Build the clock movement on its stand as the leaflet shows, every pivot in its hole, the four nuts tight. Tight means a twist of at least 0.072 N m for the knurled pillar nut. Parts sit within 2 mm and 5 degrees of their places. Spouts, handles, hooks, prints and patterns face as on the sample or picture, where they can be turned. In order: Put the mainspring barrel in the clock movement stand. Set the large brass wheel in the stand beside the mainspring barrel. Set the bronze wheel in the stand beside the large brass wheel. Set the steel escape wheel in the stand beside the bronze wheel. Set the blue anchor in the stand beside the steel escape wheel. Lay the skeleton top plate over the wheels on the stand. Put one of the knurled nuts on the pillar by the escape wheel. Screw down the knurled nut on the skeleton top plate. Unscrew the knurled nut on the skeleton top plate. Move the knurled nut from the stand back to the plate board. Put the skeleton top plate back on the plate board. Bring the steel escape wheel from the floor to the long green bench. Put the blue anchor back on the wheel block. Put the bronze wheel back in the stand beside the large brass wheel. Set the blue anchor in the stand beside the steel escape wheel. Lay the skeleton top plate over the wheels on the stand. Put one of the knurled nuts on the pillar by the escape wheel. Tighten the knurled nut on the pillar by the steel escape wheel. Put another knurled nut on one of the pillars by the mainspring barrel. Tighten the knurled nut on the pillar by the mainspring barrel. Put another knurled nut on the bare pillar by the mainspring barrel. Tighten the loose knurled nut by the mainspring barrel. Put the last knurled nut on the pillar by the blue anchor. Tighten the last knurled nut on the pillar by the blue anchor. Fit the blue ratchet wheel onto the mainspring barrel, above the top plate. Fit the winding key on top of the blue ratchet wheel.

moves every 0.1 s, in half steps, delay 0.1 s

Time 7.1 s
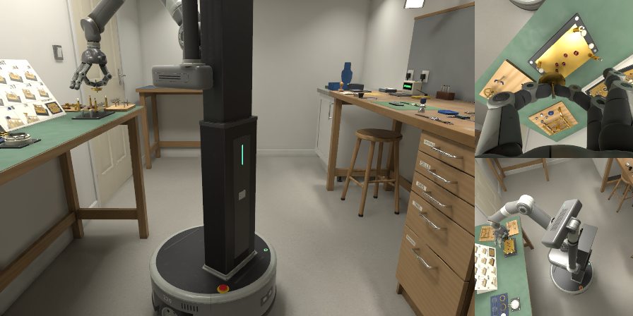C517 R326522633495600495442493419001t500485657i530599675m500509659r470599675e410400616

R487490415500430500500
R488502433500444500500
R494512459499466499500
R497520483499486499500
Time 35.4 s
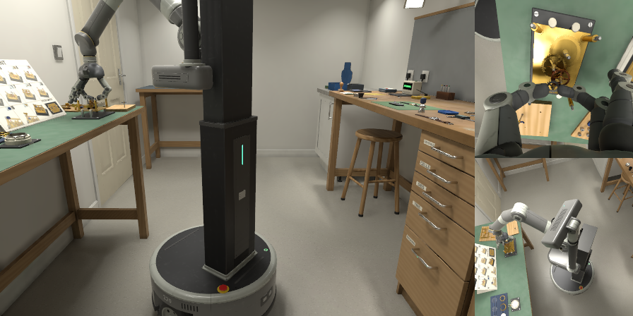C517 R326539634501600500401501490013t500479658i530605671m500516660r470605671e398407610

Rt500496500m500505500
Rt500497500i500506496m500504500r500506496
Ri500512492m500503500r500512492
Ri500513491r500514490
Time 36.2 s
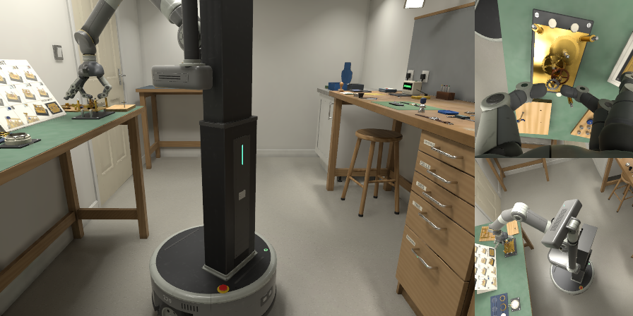C517 R326536634501600500401501489023t500476658i530623658m500522660r470623658e399405610

R522464543500492503500r500501499
R534474570499486501500r500501499
R544488594499482501500
R548502604499480501500
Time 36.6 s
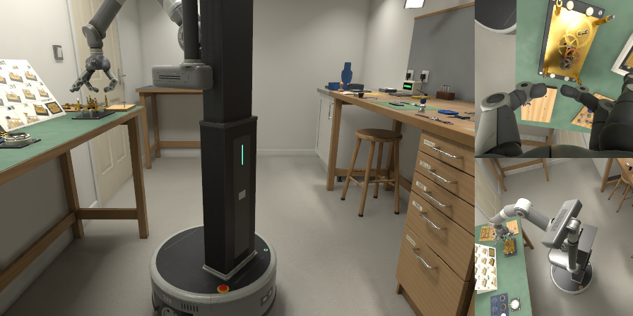C517 R333530648499600500402499479023t500475658i530624657m500522660r470624657e406402616

R549512603500478503500
R546520600500480503500
R540526587500484503500
R530534566499488501500
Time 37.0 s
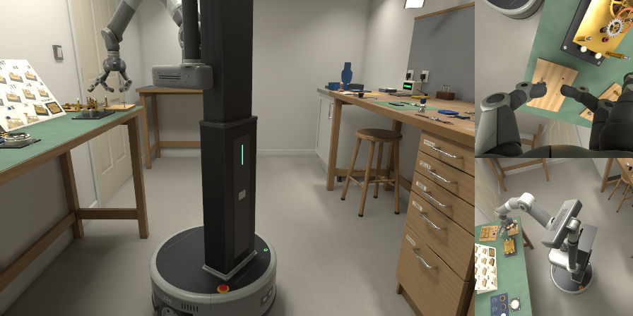C517 R343534670497600498407497465023t500475658i530624657m500522660r470625657e412406628

R519532540500492500500
R507528516
R501518501
R500508500501500501500
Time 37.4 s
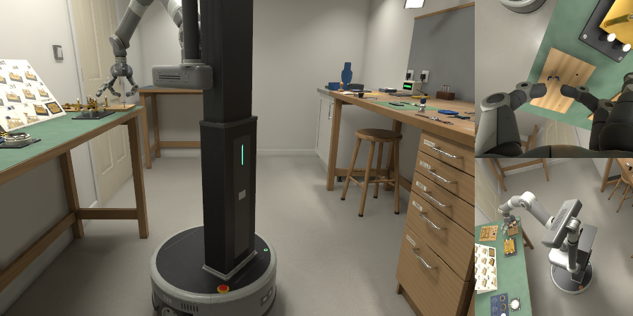C517 R345540675497600498408497461023t500475658i530624657m500522660r470625657e412410632

hold
hold
hold
R499514499501498499500t500498500m500503500
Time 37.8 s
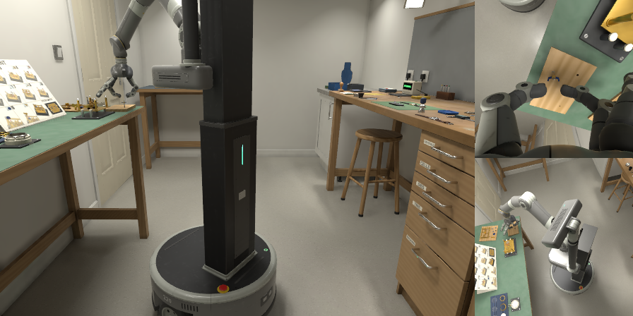C517 R345540675497600498408496461023t500475658i530624657m500522660r470625657e412410633

R499530499
R499534499
R500524500
R500512500
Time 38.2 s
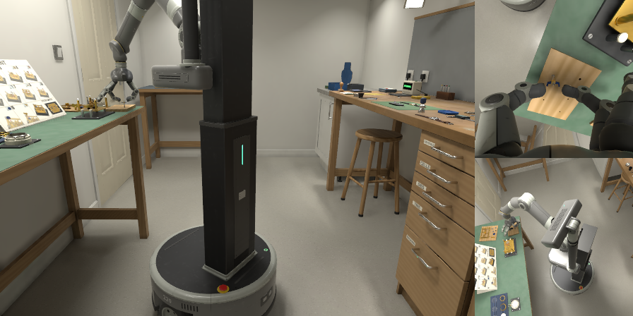C517 R345547675497600499408497460027t500474658i530624657m500525660r470625657e410413634

hold
hold
hold
Rt500505500m500496500
Rt500506500m500495500
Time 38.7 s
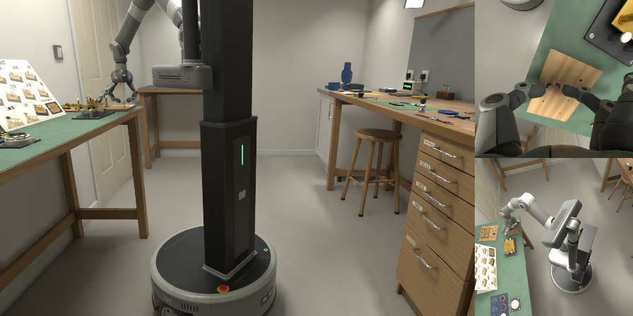C517 R345547675497600499408497460026t500474658i530624657m500524660r470625657e410414634

Rm500495500
Rm500495500
Rt500499500m500499500
Ri500498502m500498499r500498502
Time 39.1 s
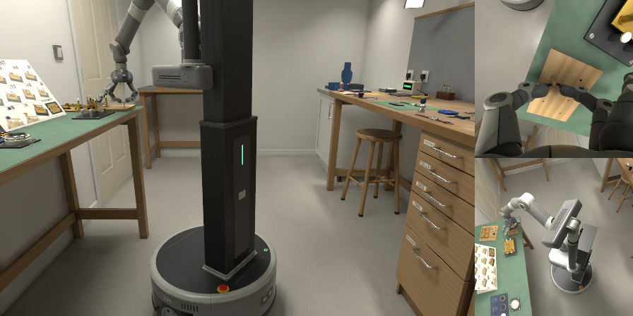C517 R345547675497600499408497460018t500478658i530624657m500520661r470625657e410414634

R500498500i500495504r500495504
R500488500t500501499i500494505m500497499r500494505
R500478497i500494505r500494505
R497468491500508500500
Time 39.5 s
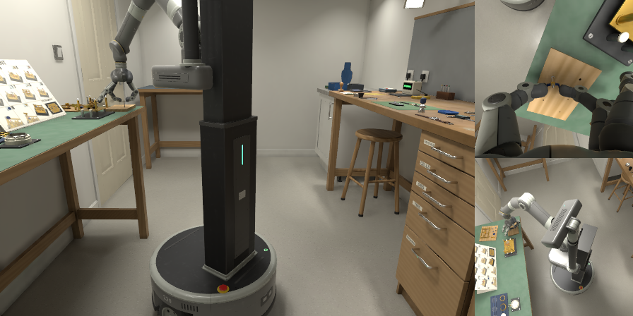C517 R345545675497600499408497460018t500477658i530619662m500519660r470619662e410412633

R490464484500520500500i500497502r500497502
R486466477500544500500
R486470471500566500500i500499501r500499501
R482470467499576499500
